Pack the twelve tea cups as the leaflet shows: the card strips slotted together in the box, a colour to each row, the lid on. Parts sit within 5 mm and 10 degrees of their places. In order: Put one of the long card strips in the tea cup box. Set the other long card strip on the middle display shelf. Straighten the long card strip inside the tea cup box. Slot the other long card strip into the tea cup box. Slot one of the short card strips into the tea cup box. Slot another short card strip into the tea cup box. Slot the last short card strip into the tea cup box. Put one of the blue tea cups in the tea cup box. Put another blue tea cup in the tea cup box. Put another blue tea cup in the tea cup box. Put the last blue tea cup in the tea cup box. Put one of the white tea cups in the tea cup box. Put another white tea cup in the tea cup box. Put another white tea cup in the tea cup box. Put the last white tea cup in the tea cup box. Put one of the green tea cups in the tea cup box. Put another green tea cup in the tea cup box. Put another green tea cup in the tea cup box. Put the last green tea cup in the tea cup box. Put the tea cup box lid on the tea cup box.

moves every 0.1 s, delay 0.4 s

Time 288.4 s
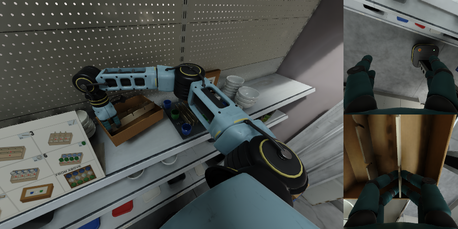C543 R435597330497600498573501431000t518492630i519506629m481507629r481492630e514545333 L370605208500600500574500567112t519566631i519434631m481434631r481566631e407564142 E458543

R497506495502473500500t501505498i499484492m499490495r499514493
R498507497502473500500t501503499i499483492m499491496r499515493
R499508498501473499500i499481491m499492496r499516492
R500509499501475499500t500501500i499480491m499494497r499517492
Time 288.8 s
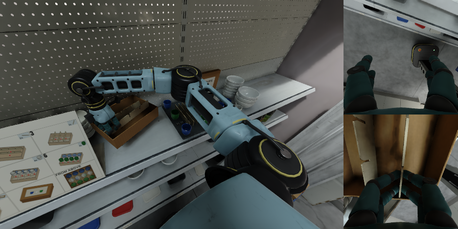C543 R434598327499600498587500450000t518494629i519508630m481506629r481491630e511546332 L370605208500600500574500567112t519566631i519434631m481434631r481566631e407564142 E458543

R501510500501478499500i499479489m499495498r499520490
R502507499501485500500t500505498i499483491m499493497r499518491
R502504499i499484491m499493496r499517491
Ri499485491m499492496r499516492
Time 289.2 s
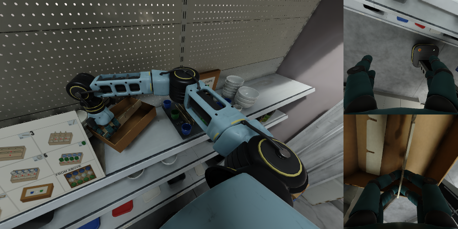C543 R433601326500600500598500479000t519494629i519509630m481504628r481490631e510547332 L370605208500600500574500567112t519566631i519434631m481434631r481566631e407564143 E458543

hold
hold
hold
R502503500t499504498i499488493m499495498r499512494
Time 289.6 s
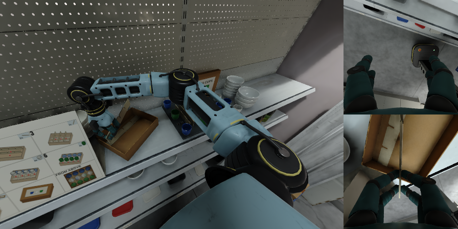C543 R433603326500600500600500495000t520493630i519507630m481506629r481491631e509548332 L370605208500600500574500567112t519566631i519434631m481434631r481566631e407564142 E458543

R502507500t499503499i499490495m499497499r499509495
R502510500t499502500i499492496m499499500r499508496
R502511500t500501500i499493497m499499500r499507497
R502510500i500494497m499499500r499505497
R502509500i500495498m499499500r499505498
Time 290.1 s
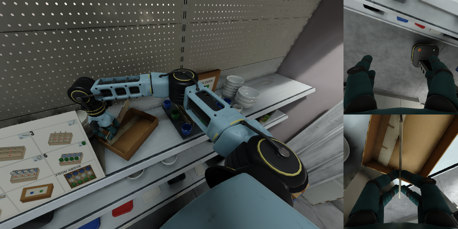C543 R433604326500600500600500495000t519492630i519507630m481506629r481491631e509549332 L370605208500600500574500567112t519566631i519434631m481434631r481566631e407564142 E458543

R502507500i500496498m499499500r499504498
R501506500m499499500r499503499
R501504500t500501500r499503499
R501503499i500496499r499503499
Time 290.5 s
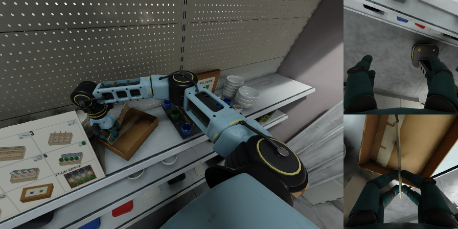C543 R433607326500600500600500495000t519491630i519507630m481508630r481492630e509550332 L370605208500600500574500567112t519566631i519434631m481434631r481566631e407564142 E458543

Ri500497499m499498499r499503499
Rt500502499
R502500500r499502499
hold
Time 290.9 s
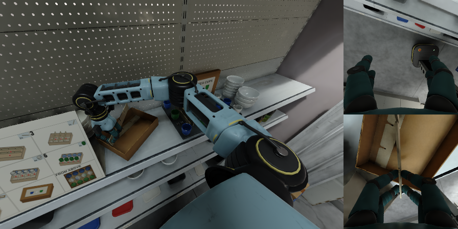C543 R433609326500600500600500495000t519491631i519507630m481509630r481492630e509551332 L370605208500600500574500567112t519566631i519434631m481434631r481566631e407564142 E458543

hold
Rt500501500i500498500m500499500r500501500
Rt500500501i500499500m500501500r500501500
Rt500498500i500502500m500502500r500498500
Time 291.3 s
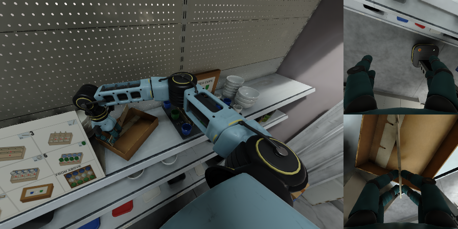C543 R433610326500600500600500495000t519491630i519507630m481508630r481492630e509551332 L370605208500600500574500567112t519566631i519434631m481434631r481566631e407564142 E458543

hold
hold
Rt500499500i500502500r500499500
Ri500503500m500501500r500498500
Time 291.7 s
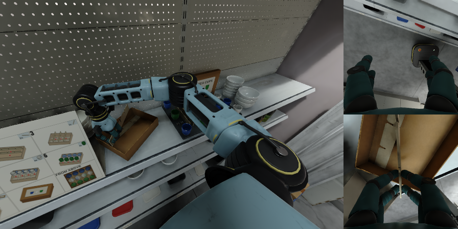C543 R433610326500600500600500495001t519490631i519508630m481509630r481491630e509551332 L370605208500600500574500567112t519566631i519434631m481434631r481566631e407564142 E458543

Ri500503501m500502501r500498501
hold
Rt500499501
Rt500499500
hold
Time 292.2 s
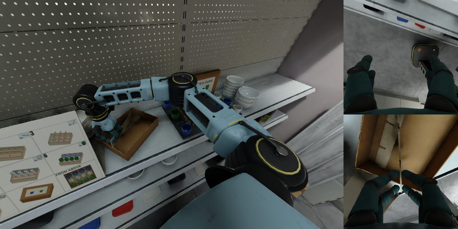C543 R433610326500600500600500495006t519489631i519511630m481511630r481489630e509551332 L370605208500600500574500567112t519566631i519434631m481434631r481566631e407564142 E458543

hold
Rt500505500i500495500m500495500r500505500
Rt500504500
Rt500504500i500495500m500495500r500505500
Rt500505500i500495500m500495500r500505500
Rt500502499i500496498m500496498r500504498
Rt500505497i500490495m500490495r500510495
Rt500509495i500484491m500484491r500515491
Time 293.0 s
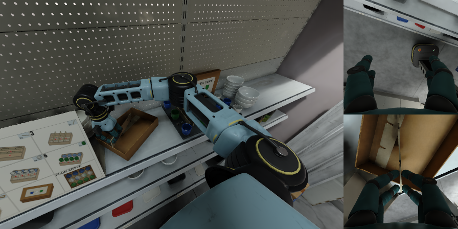C543 R433610326500600500600500495002t519491631i519509631m481509631r481491631e509551332 L370605208500600500574500567112t519566631i519434631m481434631r481566631e407564142 E458543

Rr500516492
hold
Ri500486493
R502495500
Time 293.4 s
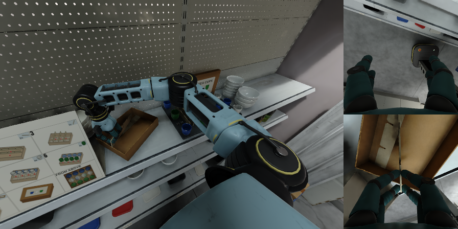C543 R433610326500600500600500495000t519492631i519507631m481508631r481492631e509551332 L370605208500600500574500567112t519566631i519434631m481434631r481566631e407564142 E458543

R502487500
R502475501
R503463503
R505462506499505500500
R507470509498514500500
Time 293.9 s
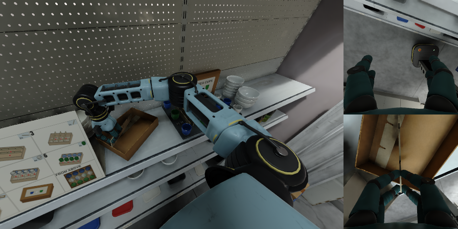C543 R433610326500600500600500495000t519493630i519506631m481507631r481493631e509551332 L370605208500600500574500567112t519566631i519434631m481434631r481566631e407564142 E458543

R507481511497524501500
R507490510497532501500
R506496509496536501500
R506499508496538501500
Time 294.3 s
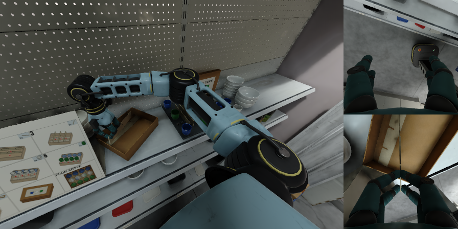C543 R433601327500600500600500494000t519494630i519504629m481507631r481493631e510547332 L370605208500600500574500567112t519566631i519434631m481434631r481566631e407564142 E458543

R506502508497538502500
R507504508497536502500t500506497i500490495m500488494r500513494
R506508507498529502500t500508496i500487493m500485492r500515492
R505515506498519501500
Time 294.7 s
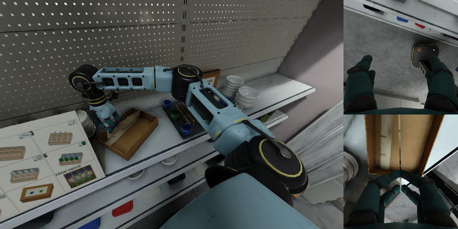C543 R435596330499600497594500465000t519494630i519505630m481507631r481493631e512546333 L370605208500600500574500567112t519566631i519434631m481434631r481566631e407564142 E458543

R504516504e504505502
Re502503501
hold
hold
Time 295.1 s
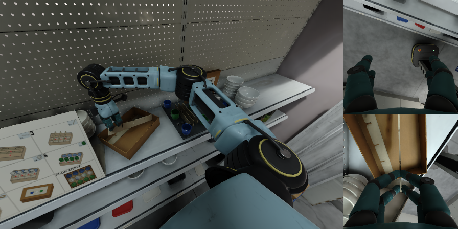C543 R436597332495600495573500432000t519493630i519505630m481507631r481493631e516547334 L370605208500600500574500567112t519566631i519434631m481434631r481566631e407564142 E458543

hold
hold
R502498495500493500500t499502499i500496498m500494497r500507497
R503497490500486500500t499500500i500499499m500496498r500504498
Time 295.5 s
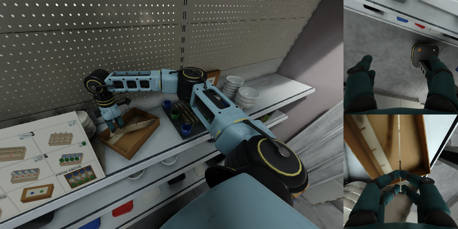C543 R436602333494600494567500426000t519494630i519505630m481507631r481493631e517549335 L370605208500600500574500567112t519566631i519434631m481434631r481566631e407564142 E458543

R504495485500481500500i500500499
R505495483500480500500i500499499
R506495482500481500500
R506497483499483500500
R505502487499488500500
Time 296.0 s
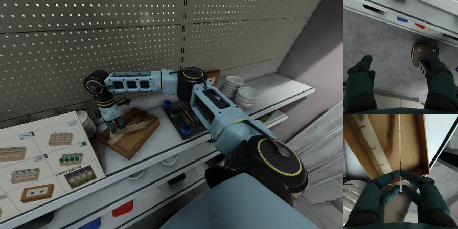C543 R437602332495600494571500430000t518493630i519505630m481508631r481493631e516549335 L370605208500600500574500567112t519566631i519434631m481434631r481566631e407564142 E458543

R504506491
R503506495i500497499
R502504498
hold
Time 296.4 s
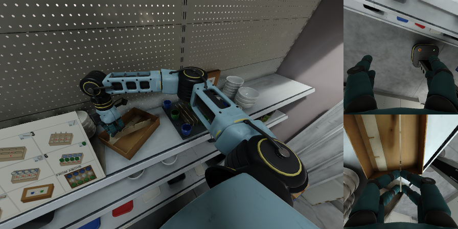C543 R438600327496600493584500446000t518492630i519506630m481508631r481492631e517548335 L370605208500600500574500567112t519566631i519434631m481434631r481566631e407564142 E458543

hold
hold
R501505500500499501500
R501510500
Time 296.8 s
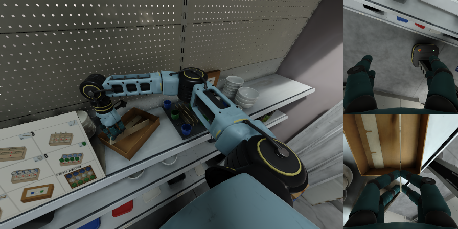C543 R438602324497600492587499451000t518492630i519506630m481508631r481492631e517549335 L370605208500600500574500567112t519566631i519434631m481434631r481566631e407564142 E458543

R501514500
R501515500
R501514501
R502511501t500505498i500493497m500490496r500510495
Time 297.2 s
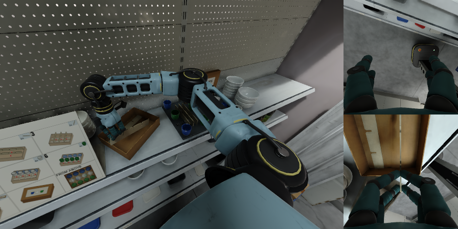C543 R438603325496600492587499451000t518492630i519506630m481508631r481492631e517549335 L370605208500600500574500567112t519566631i519434631m481434631r481566631e407564142 E458543

R504508504t500508496i500488494m500485492r500516492
R505505505r500517492
R504504504500500500500
R503504502501500500500r500515493
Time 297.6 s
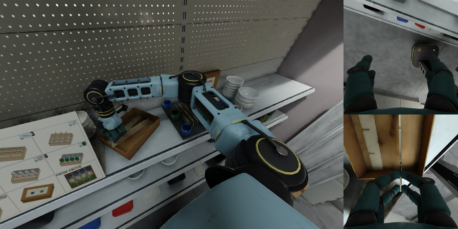C543 R438607325496600492588500452000t518493630i519505629m481508631r481492631e517551335 L370605208500600500574500567112t519566631i519434631m481434631r481566631e407564142 E458543

R501507500503500499500
R500510498504500498500i500489495m500486493
R500514497504500498500
R500519497504500497500r500515492
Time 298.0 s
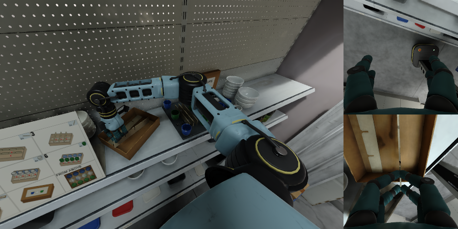C543 R439609326496600493588500452000t518493630i519503629m481507630r481494631e517552336 L370605208500600500574500567112t519566631i519434631m481434631r481566631e407564142 E458543

R500525498
R499532499
R499540499
R498502503500500500500i500492498
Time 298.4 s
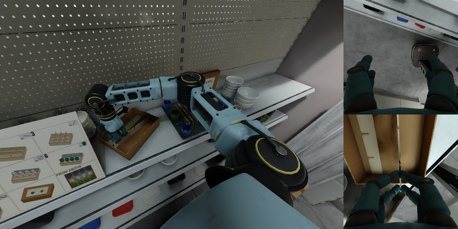C543 R438611326498600497587500452000t518493630i519502628m481506630r481493631e516552336 L370605208500600500574500567112t519566631i519434631m481434631r481566631e407564143 E458543

R498501504
hold
R499503502
hold
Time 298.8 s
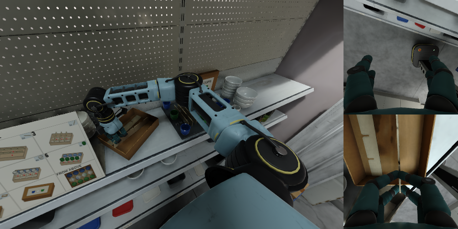C543 R437612327498600501587502451000t518492629i519501625m481505629r481492631e512553337 L369606209500600500574500567112t519566631i519434631m481434631r481566631e405564144 E458543

hold
R504502499i500494498
R502502500t500509496i500494497r500517491
R501501501t500508496i500495497
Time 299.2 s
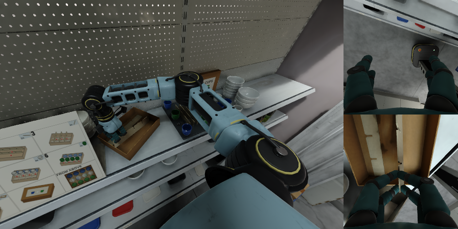C543 R438611327499600501587501451000t518491630i519500626m481506630r481492631e515552335 L370606208500600500574500567112t519566631i519434631m481434631r481566631e407564143 E458543

R501500500i500495497
R501499500t500506497i500496497
R502495500t500507497m500486493
R502487500t500508497i500494498r500516492
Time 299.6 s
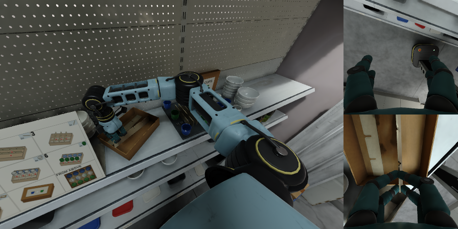C543 R438611327499600501587501451000t518491630i519500626m481506630r481492631e514552335 L370605208500600500574500567112t519566631i519434631m481434631r481566631e407564143 E458543

R502477500t500508497r500517492
R501468500
R502466500i500492497r500516492
R501468500t500509496
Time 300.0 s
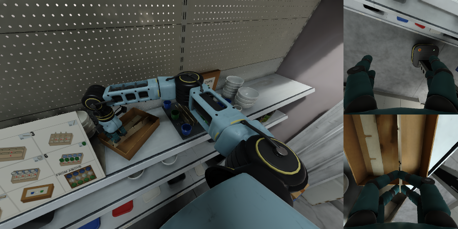C543 R438610326499600500587501451000t518492629i519501626m481506630r481492631e515552335 L370605208500600500574500567112t519566631i519434631m481434631r481566631e407564142 E458543

R502476500
hold
Rt500510496i500491496
hold
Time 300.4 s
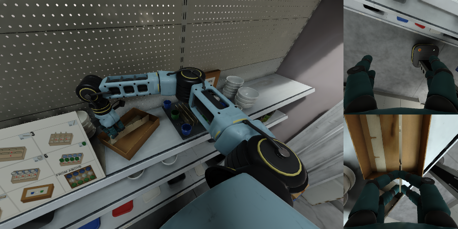C543 R438601326499600500587501451000t518491630i519502627m481506630r481492631e515548334 L370605208500600500574500567112t519566631i519434631m481434631r481566631e407564142 E458543

hold
hold
R501499499503500498500
R501498498507500496500
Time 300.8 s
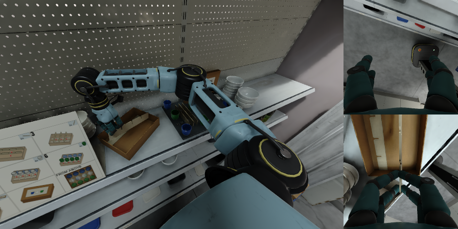C543 R438597326499600500587501451000t518491630i519502627m481506630r481492631e515546334 L370605208500600500574500567112t519566631i519434631m481434631r481566631e407564142 E458543

R500497498511500494500
R500497498514500492500
R500498497515500492500
R502499498515500493500
R511500502511496495500
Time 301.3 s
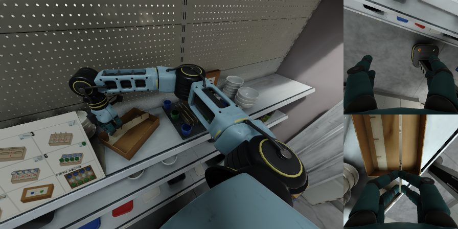C543 R438596326500600502587501451000t518492630i519502628m481506630r481492631e514545333 L370605208500600500574500567112t519566631i519434631m481434631r481566631e407564142 E458543

R522501506507493498500
R536502512503488500500
R546503517501484501500
R556504520501481501500
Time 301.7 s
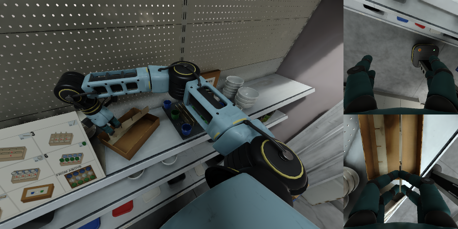C543 R437596326508599515587501451000t518492630i519502628m481506630r481492631e509543330 L370605208500600500574500567112t519566631i519434631m481434631r481566631e407564142 E458543

R562505522501478501500
R565506523501477501500e576504512
R567506523501476501500
R568506524500476501500
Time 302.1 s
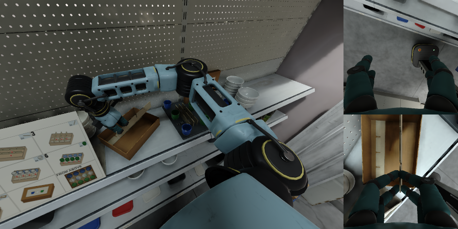C543 R446596329507597524592503461000t518492630i519502628m481506630r481492631e517542334 L370605208500600500574500567112t519566631i519434631m481434631r481566631e407564142 E458543

R568505524500476501500
R568506524500476501500
R566509523500477501500
R558519520500477501500
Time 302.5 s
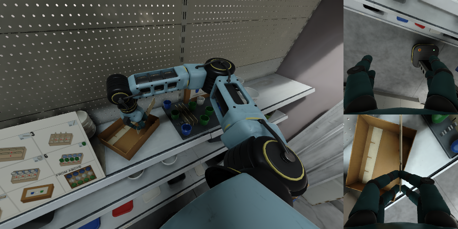C543 R465598337499596527599505485000t518492630i519502628m481506630r481492631e540543339 L370605208500600500574500567112t519566631i519434631m481434631r481566631e407564142 E458543

R546530515500479501500
R530538510501483500500
R516539505501488500500
R507533501500493500500
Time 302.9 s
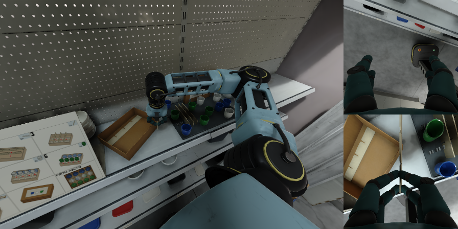C543 R485600344490596525599507511000t518492630i519502628m481506630r481492631e567549334 L370605208500600500574500567112t519566631i519434631m481434631r481566631e407564142 E458543

R503525499500496500500
R502515499
hold
hold
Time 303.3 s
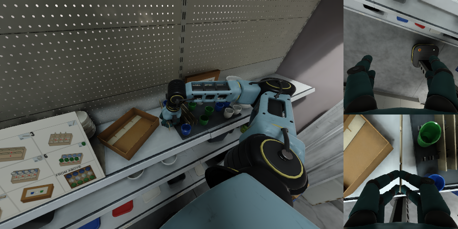C543 R496611349484596523595508531000t518492630i519502628m481506630r481492631e580554327 L370605208500600500574500567112t519566631i519434631m481434631r481566631e406564142 E458543

hold
hold
hold
R500499499
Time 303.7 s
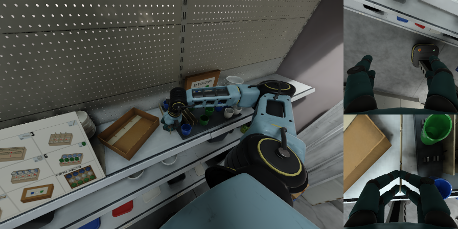C543 R497617349484596522594508534000t518492630i519502628m481506630r481492631e581555327 L370605208500600500574500567112t519566631i519434631m481434631r481566631e407564142 E458543

R499499499
hold
hold
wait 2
R501505500
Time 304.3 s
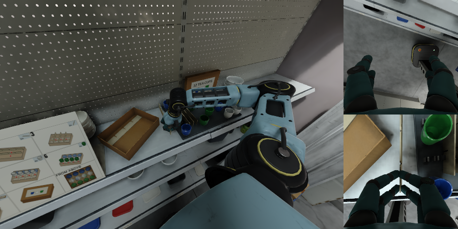C543 R497617349484596522594508534000t518492630i519502628m481506630r481492631e581555327 L370605208500600500574500567112t519566631i519434631m481434631r481566631e407564142 E458543

R501510500501500500500
R501514500
R501514500
R501513499
R501511499
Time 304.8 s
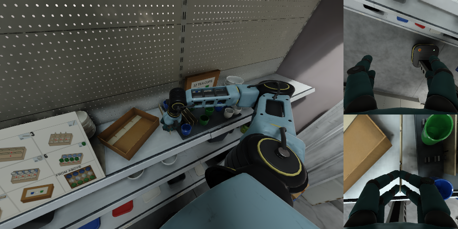C543 R496617349484596523594508534000t518492630i519502628m481506630r481492631e581555327 L370605208500600500574500567112t519566631i519434631m481434631r481566631e407564142 E458543

R501508499
R501506499
R501504500
R501503500
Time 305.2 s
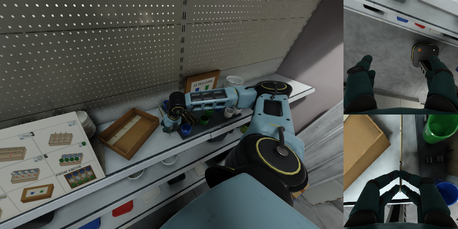C543 R496621349484596523594508534000t518492630i519502628m481506630r481492631e580556327 L370605208500600500574500567112t519566631i519434631m481434631r481566631e407564142 E458543

R501502500
R501502499
hold
hold
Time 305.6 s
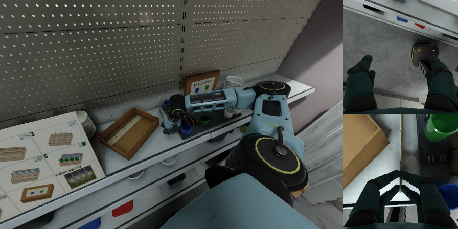C543 R496624349484596523594508534000t518492630i519502628m481506630r481492631e580556328 L370605208500600500574500567112t519566631i519434631m481434631r481566631e407564142 E458543

hold
hold
hold
hold
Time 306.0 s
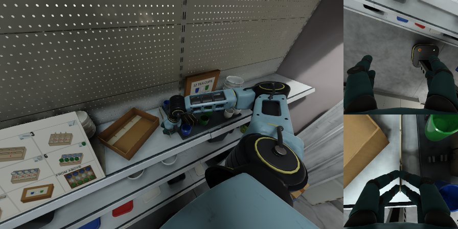C543 R496625349484596523594508534000t518492630i519502628m481506630r481492631e580556328 L370605208500600500574500567112t519566631i519434631m481434631r481566631e407564142 E458543

R501501500
hold
hold
R501501499
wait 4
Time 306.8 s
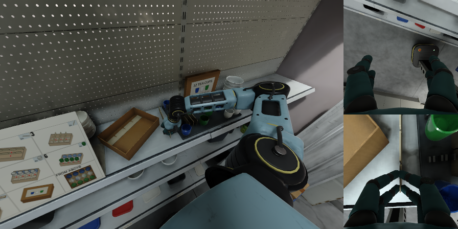C543 R496625349484596523594508534000t518492630i519502627m481506630r481492631e580556328 L370605208500600500574500567112t519566631i519434631m481434631r481566631e407564142 E458543

hold
R501501500
R501502500
hold
R501500500
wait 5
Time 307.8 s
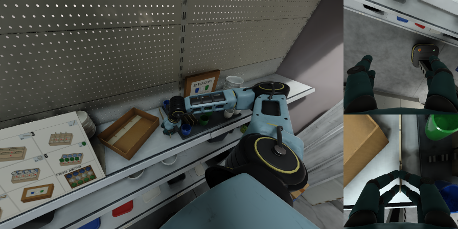C543 R496626349484596524594508534000t518491630i519502627m481506630r481492631e580557328 L370606208500600500574500567112t519566631i519434631m481434631r481566631e407564143 E458543

Rm500487494
Rt500505498i500496498m500494497r500508496
Rt500499500i500501500m500501500r500499500
Rt500498500i500502500m500502500r500498500
Rt500496500i500504501m500504500r500496500
Rt500496500i500508502m500507500r500493500
Rt500496500i500510503m500507501
Ri500509503
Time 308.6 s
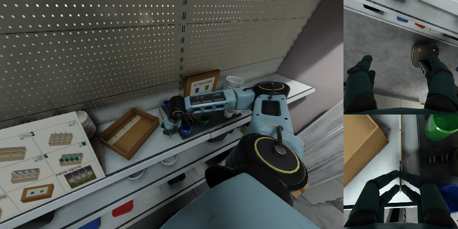C543 R496626349484596523594508534000t518490631i519502627m481507630r481491631e580557328 L370606208500600500574500567112t519566631i519434631m481434631r481566631e407564142 E458543

Ri500506502
Ri500504501
Rm500501500
R501493499
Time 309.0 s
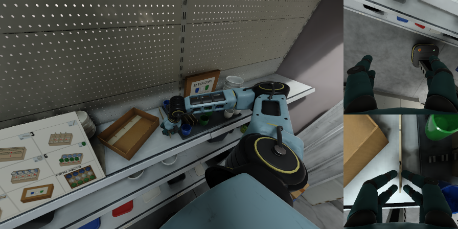C543 R497626349484596523594508534007t518486631i519509629m481513630r481485631e580557328 L370605208500600500574500567112t519566631i519434631m481434631r481566631e407564142 E458543

R501483499
R499470499499505500500
R497459499496512498500
R488455496493521497500
R476457493491528496500
